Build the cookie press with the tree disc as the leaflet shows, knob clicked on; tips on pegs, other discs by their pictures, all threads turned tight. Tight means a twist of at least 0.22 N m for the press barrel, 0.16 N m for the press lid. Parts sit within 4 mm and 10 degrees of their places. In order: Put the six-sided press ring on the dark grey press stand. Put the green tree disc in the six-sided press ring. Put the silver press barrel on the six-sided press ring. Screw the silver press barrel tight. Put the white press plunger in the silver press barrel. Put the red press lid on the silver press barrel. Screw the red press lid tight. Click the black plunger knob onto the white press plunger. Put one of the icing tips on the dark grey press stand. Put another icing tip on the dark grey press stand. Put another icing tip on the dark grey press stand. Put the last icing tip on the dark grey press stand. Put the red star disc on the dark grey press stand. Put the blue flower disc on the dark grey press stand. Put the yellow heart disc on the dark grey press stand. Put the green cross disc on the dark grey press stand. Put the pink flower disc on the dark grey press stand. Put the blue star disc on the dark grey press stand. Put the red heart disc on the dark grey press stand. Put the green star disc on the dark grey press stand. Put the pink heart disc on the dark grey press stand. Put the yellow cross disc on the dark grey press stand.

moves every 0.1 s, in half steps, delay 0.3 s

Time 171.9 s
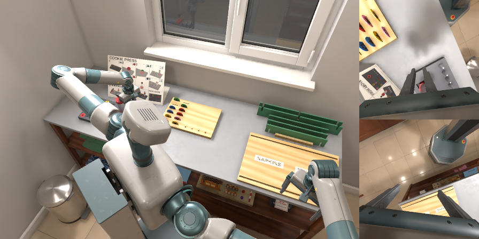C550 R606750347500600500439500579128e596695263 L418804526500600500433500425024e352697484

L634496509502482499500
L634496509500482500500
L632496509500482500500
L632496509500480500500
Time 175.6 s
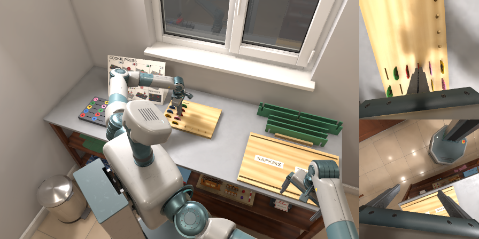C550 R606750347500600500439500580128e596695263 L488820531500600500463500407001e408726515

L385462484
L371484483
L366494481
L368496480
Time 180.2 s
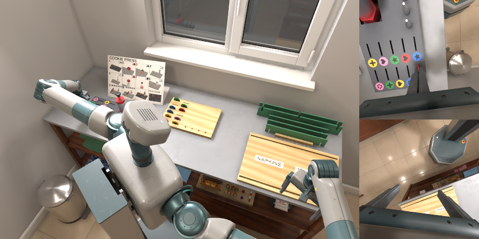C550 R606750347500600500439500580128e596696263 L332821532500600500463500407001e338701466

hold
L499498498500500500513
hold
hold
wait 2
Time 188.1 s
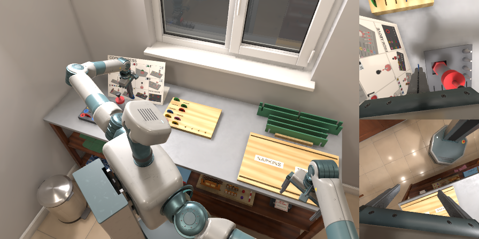C550 R606750347500600500439500580128e596696263 L400806561500600500463500407001e361702493

L374492461e456474453
L375492458
L376492455
L375494454
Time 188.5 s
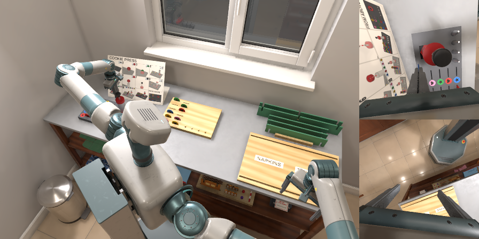C550 R606750347500600500439500580128e596695263 L377805557500600500463500407001e353696485

L377494453
L380496454
L394514459e475510469
L414534466
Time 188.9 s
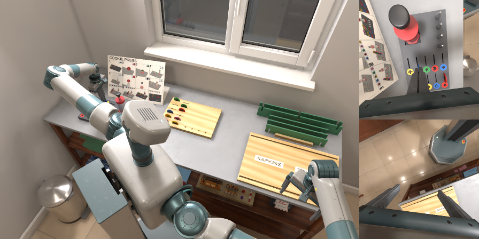C550 R606750347500600500439500580128e596695263 L358804550500600500463500407001e348693478

L447552480
L472554489
L492538495
hold
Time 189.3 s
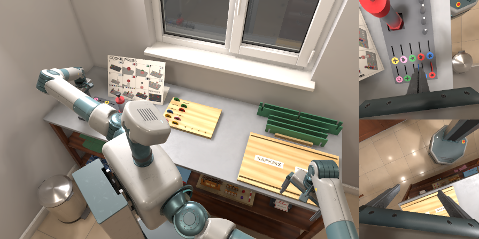C550 R606750346500600500439500580128e596695263 L337808543501600500464501407001e343695472

L499502498501500502500
hold
L499498498
hold
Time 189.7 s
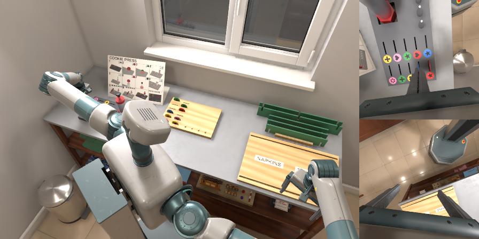C550 R606750347500600500439500580128e596695263 L335815542500600500464500407001e344697473

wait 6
L501502497
L501508497
L503516497
L501522497
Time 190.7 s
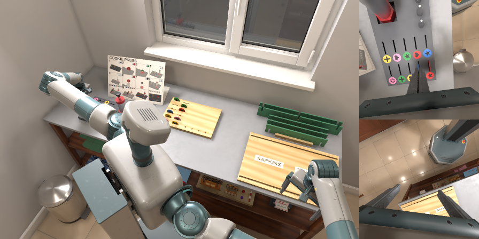C550 R606750347500600500439500580128e596695263 L335815542500600500463500407001e344697474

L501526497
L499526498
L497516499
hold
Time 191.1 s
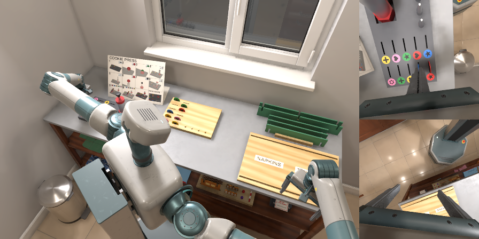C550 R606750347500600500439500580128e596695263 L336817542500600500463500407001e344698475

hold
hold
hold
hold
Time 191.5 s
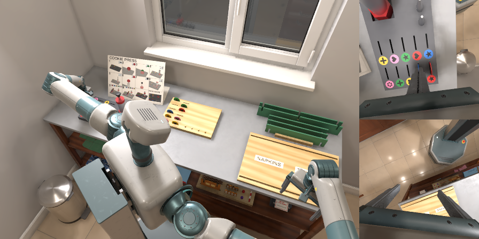C550 R606750347500600500439500580128e596695263 L335821542500600500463500407001e345700476

L501498497
hold
L501498497
hold
hold
L501498497502500499513
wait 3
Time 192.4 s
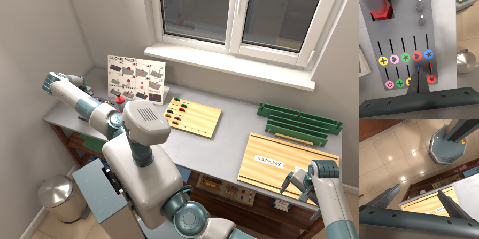C550 R606750347500600500439500580128e596695263 L336821542500600500463500407013e345700476

hold
hold
L499468498
L505438496
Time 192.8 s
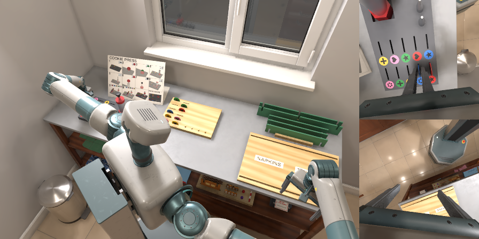C550 R606750347500600500439500580128e596695263 L336821542500600501464501407014e345700476

L528420485e480452465
L560422473
L593444464
L612470457
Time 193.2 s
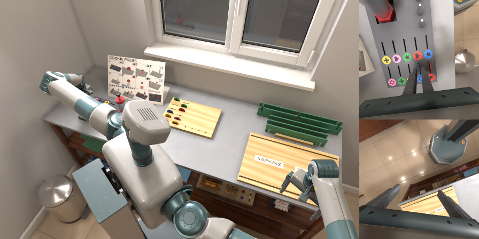C550 R606750347500600500439500579128e596695263 L337815542500600501464501407014e344697474

L623490453497500499500e506468500
L625496452
L627496451
L627496451
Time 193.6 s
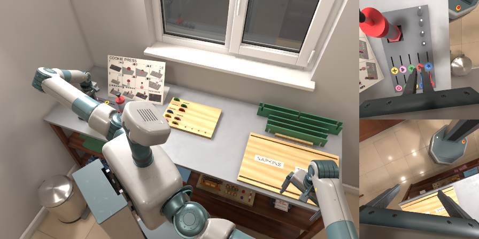C550 R606750346500600500439500580128e596696263 L353806536499600501464501407014e342687469

L628494453
L629494457e516506526
L628496460e518518531
L629496463
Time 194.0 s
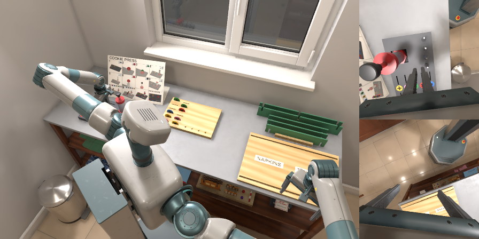C550 R606750347500600500439500580128e596695263 L376806528499600500464500407014e345683471

L628496466
L630496470
L630496471
L632496475499500498503
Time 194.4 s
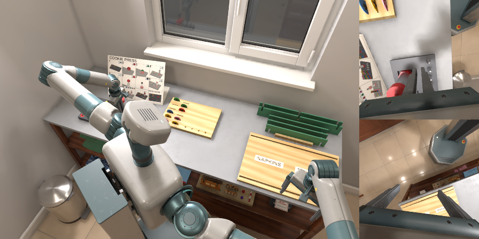C550 R606750347500600500439500580128e596695263 L399805521499600500464500407014e348685476

L631496480
L631496484
L632496488
L633496490
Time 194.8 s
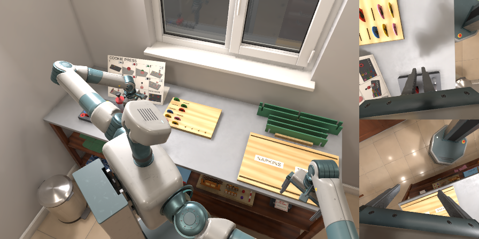C550 R606750347500600500439500580128e596695263 L425805516500600500464500407017e357695489

L633494490
L633494490
L634494492
L630500493e610564552
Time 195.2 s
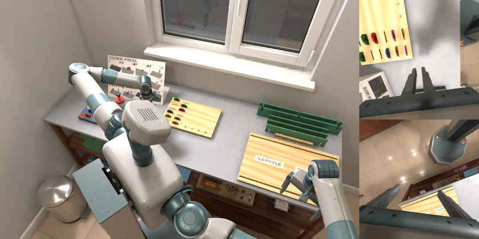C550 R606750347500600500439500580128e596695263 L449804514500600500464500407017e370708500

L615516492e606556543
L594534494e593554531
L558552495e567546517
L529556497
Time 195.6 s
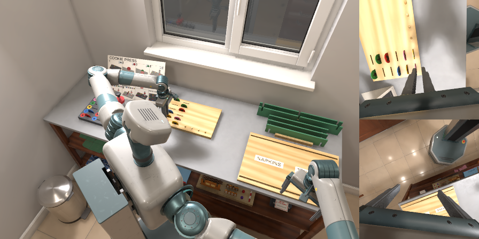C550 R606750347500600500439500580128e596695263 L470804513500600500464500407017e384718508

L507540497
hold
L499504498
hold
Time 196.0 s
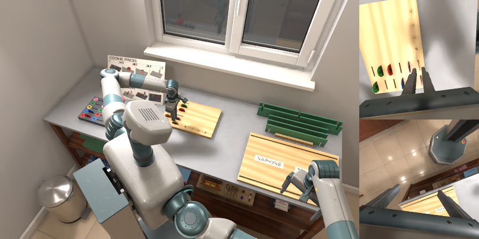C550 R606750347500600500439500579128e596695263 L480814513500600500464500407017e397726512

hold
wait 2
L496498501
hold
hold
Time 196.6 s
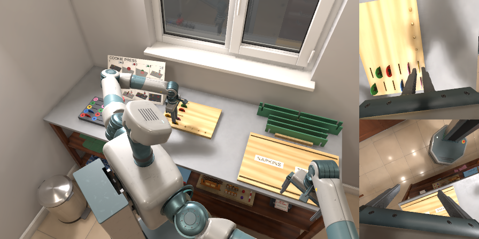C550 R606750346500600500439500580128e596695263 L480815513500600500464500407017e398727512

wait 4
L499516498500502500500
L501532497
L501540497
L503536497
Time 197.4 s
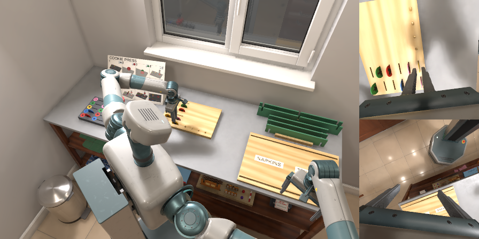C550 R606750346500600500439500580128e596695263 L480815513500600500464500407017e397727512

L501522497
L499510498
hold
hold
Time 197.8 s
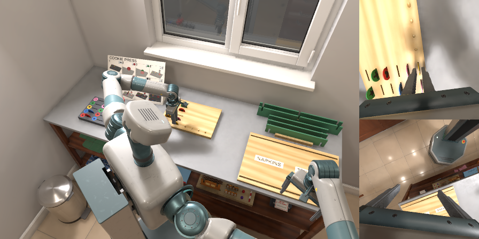C550 R606750347500600500439500580128e596695263 L480821513500600500463500407017e399729512

L500498500500500500483
hold
hold
hold
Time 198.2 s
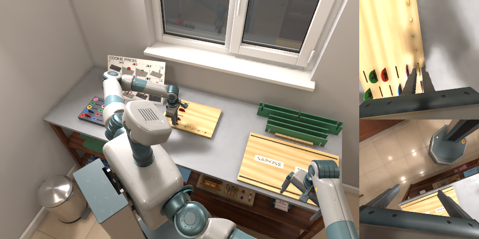C550 R606750346500600500439500580128e596695263 L480822513500600500463500407017e399730512

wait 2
L497468499
L490440497
L461422498
L425428494
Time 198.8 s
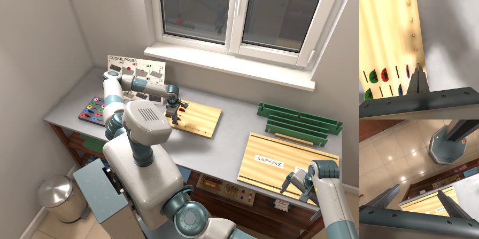C550 R606750346500600500439500580128e596695263 L481822513500600500463500407001e399730512

L392450497
L374472495
L366488496
L363494495
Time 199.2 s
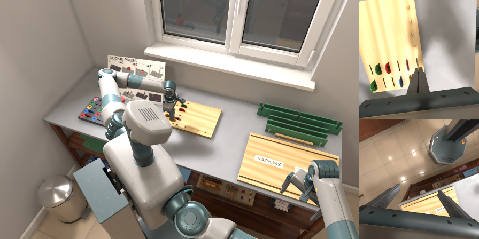C550 R606751347500600500439500579128e596695263 L475811513500600500463500407001e392723510

L365494494
L365494494
L363494499
L363492505e428426429
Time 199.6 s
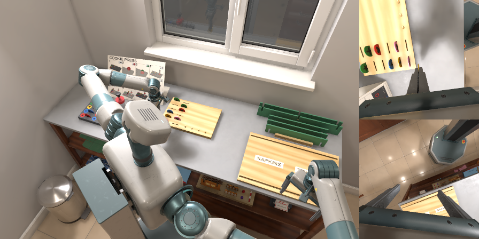C550 R606750347500600500439500580128e596695263 L449808512500600500463500407001e369707499

L363492512
L366492519
L366494526
L367494532
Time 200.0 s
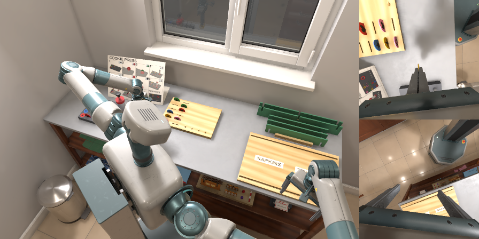C550 R606750346500600500439500580128e596696263 L425807512500600500463500407001e355693487

L369494539
L372492545501498502500e477476462
L374494551e479488467
L378494555e482498475
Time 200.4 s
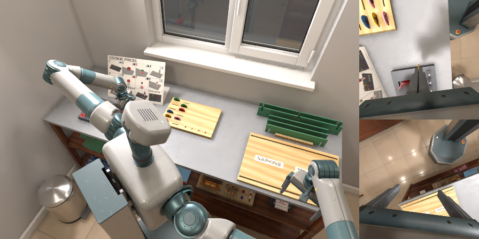C550 R606750347500600500439500580128e596696263 L404806516500600500463500407001e350685479

L381494563
L383492568
L383494570
L383494570
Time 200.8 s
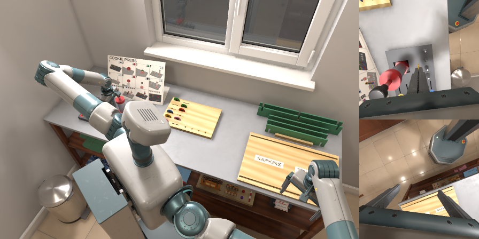C550 R606750347500600500439500580128e596696263 L382805525500600499463499407001e346682473

L384494572e501538513
L387496569e505544519
L400512562e513550529
L419534550e521556537
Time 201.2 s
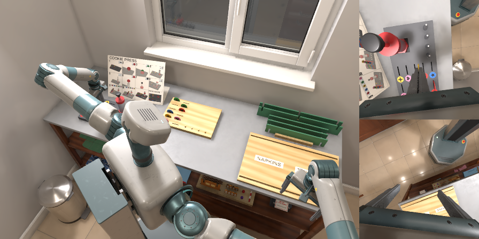C550 R606750347500600500439500580128e596696263 L361805538500600499464499407001e345685473

L448552533e523552538
L472556515
L491540504
hold
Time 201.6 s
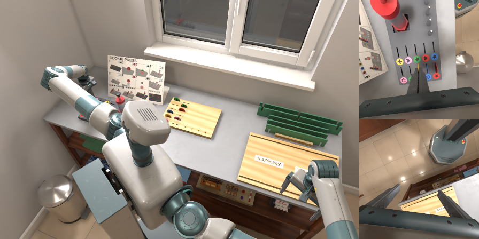C550 R606750347500600500439500580128e596696263 L341808550501600499464500407001e348697479

L499502498
L499498498503500501500
hold
hold
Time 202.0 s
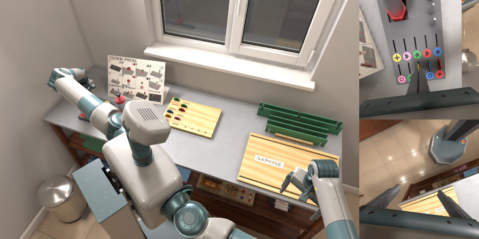C550 R606750347500600500439500579128e596696263 L339815551500600500464500407001e350700482

hold
hold
hold
hold
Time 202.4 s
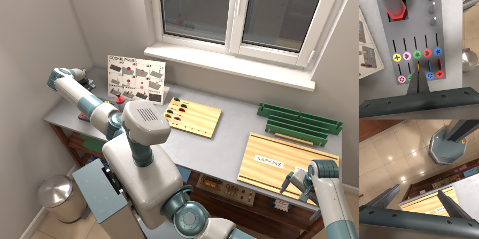C550 R606750347500600500439500580128e596695263 L339815551499600501464500407001e350699481

hold
L500498496
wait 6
L501502497
L502506499
L502516499
L500522500
L499526498
L499524498
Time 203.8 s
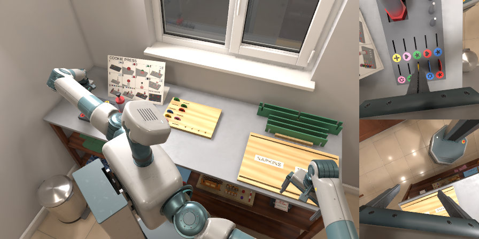C550 R606750347500600500439500580128e596695263 L339815551499600501464500407001e350699482

L499516498
hold
L499500498
hold
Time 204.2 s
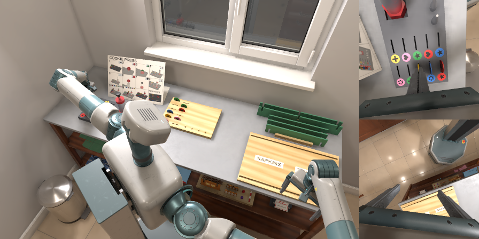C550 R606750347500600500439500580128e596695263 L339820551499600500464500407001e351702484

hold
L499496498500502500513
hold
hold
hold
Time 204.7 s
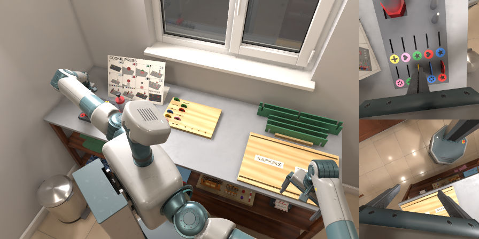C550 R606750347500600500439500580128e596695263 L339821551499600501464500407001e352702484

hold
hold
L501470497
L506440498
L532420505
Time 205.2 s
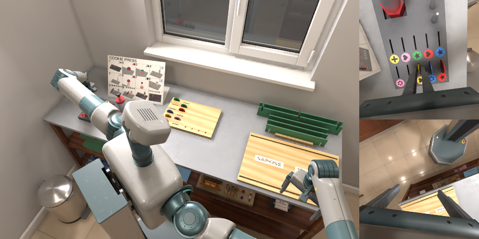C550 R606750347500600500439500580128e596695263 L339821551499600500463500407014e352702484

L565422514
L597446525499500498500
L617472530
L627492535e528516534
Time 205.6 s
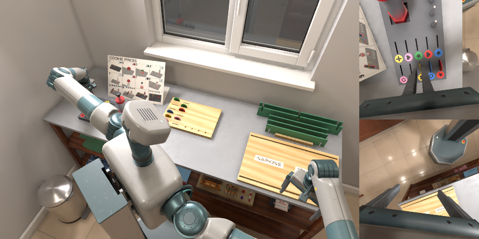C550 R606750347500600500439500579128e596695263 L342811552499600501463500407014e350698481

L629496534
L629496534
L628494532
L631496529
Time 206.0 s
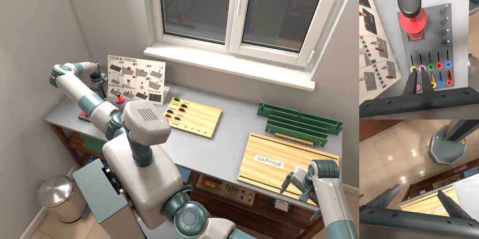C550 R606750347500600500439500580128e596695263 L363807558500600500463500407014e352696484

L631496529
L631496523
L633494518
L633494511
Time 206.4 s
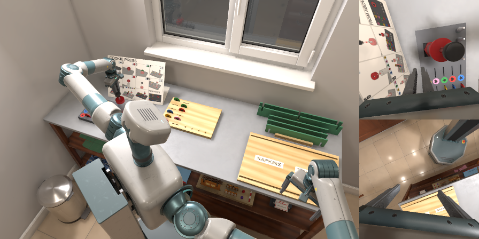C550 R606750347500600500439500580128e596695263 L389806565500600500463500407014e361702493

L633494505
L632494499
L634494492500500500503
L634496485
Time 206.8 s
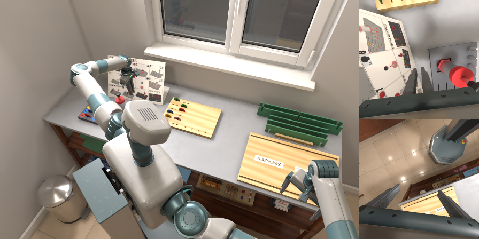C550 R606750347500600500439500580128e596695263 L413806568500600500463500407014e370708500

L631496480
L632494475e569524534
L629494468
L629494463
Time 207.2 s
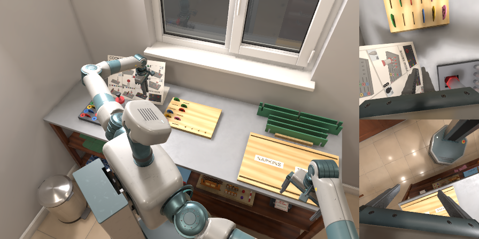C550 R606750347500600500439500580128e596695263 L434805566500600500463500407017e378713505

L629496461
L628496460
L628494460
L628494460
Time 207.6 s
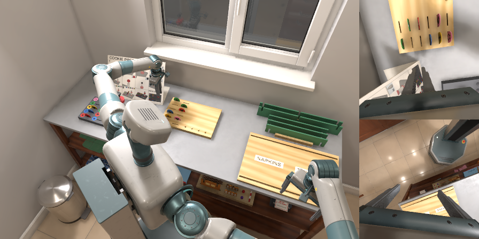C550 R606750347500600500439500580128e596695263 L457805561500600500463500407017e390717510

L624498459
L610516464
L589536470
L555552481501498497500
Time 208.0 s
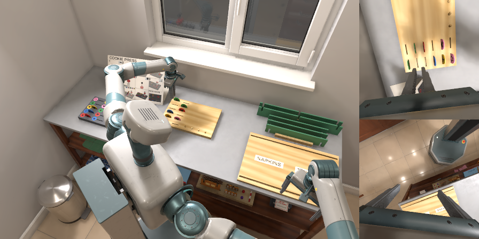C550 R606750347500600500439500580128e596695263 L483804554500600500463500407017e408723516

L526556490e532522500
L507540495
hold
hold
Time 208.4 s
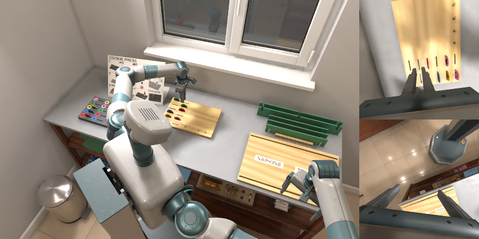C550 R607751347500600500439500579128e596695263 L495811550500600500464500407017e417727516

hold
hold
hold
hold
hold
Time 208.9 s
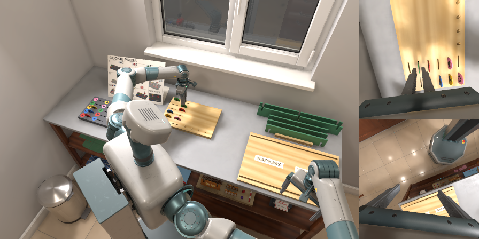C550 R606750346500600500439500580128e596695263 L495815550501600500464500407017e419728516

hold
L500514500500502500500
L500530500
L500540500
L498536501
L498522501500500500500
hold
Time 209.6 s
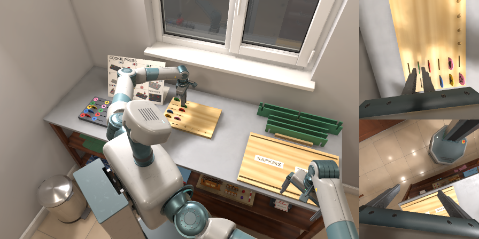C550 R606750346500600500439500580128e596695263 L495818550500600500463500407017e420730516

L500500500
L499498498
L499498498500500500483
hold
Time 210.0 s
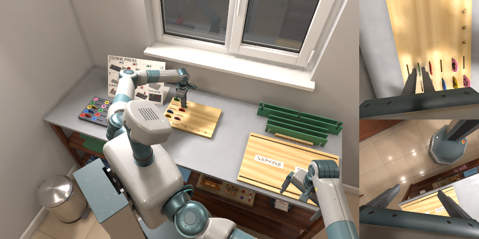C550 R606750347500600500439500579128e596695263 L495822550500600500463500407017e420731516

hold
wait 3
L497468499
L496436500
L481402501
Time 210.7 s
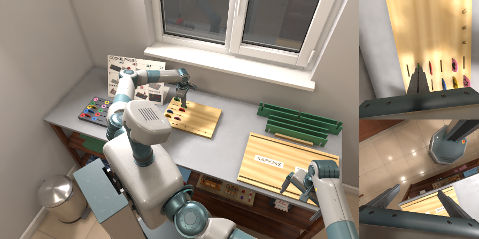C550 R606750347500600500439500580128e596695263 L495822550500600500463500407001e421731516

L460392501
L426404503501500502500
L399428504
L376460507
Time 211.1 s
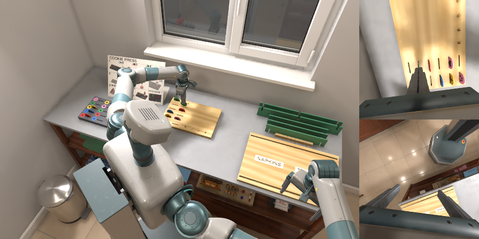C550 R606750347500600500439500579128e596695263 L494811550500600500463500407001e415725516

L368482508
L364494507
L364496507
L364498507
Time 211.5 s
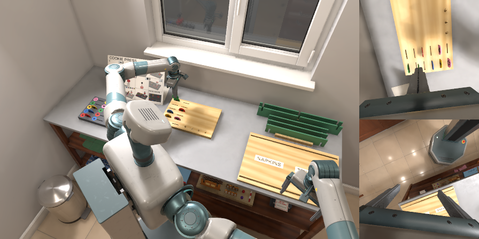C550 R606750346500600500439500579128e596695263 L479800551500600501463501407001e402720515

L364498507499500503500
L364498507
L364498507
L364498507
